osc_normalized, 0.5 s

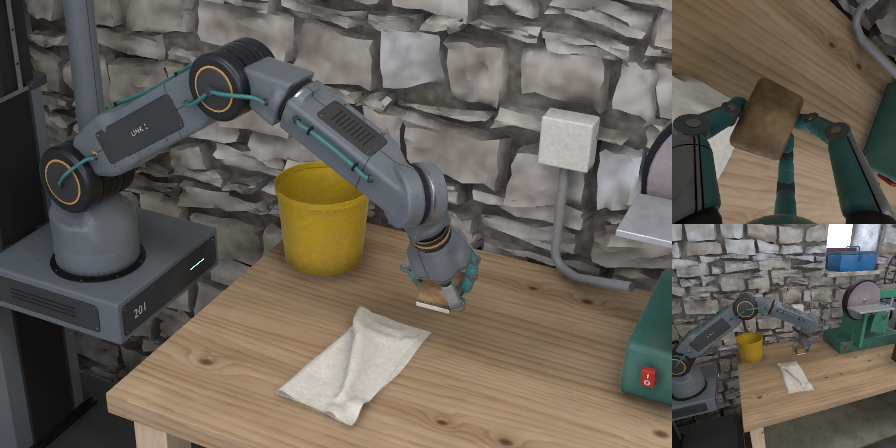R 696 63 94, 8 51 -86, 100 -4 7, 43, tips 0 -54 148, 13 12 148, -13 12 147. Camera 1180 -1267 969, -40 78 -48, 89 46 0

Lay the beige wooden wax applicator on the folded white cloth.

[-0.215, -0.298, -0.092, 0.027, 0.006, 0.214, 0.60, 0.000, 0.000, 0.000, 0.000, 0.000, 0.000, 0.000, 0.000, 0.000]
